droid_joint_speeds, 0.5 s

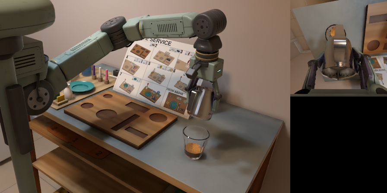R joints 4 112 77 91 76 102 90, 559 -412 180, 13 -2 -99, 14 99 -1, 73. Torso joints 576. Base. Camera -167 -689 546, 74 51 -43, 59 -81 6

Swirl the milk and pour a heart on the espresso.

[0.07, -0.12, -0.03, 0.25, -0.27, -0.07, -0.41, 0.48, 0.000, 0.000, 0.000, 0.000]
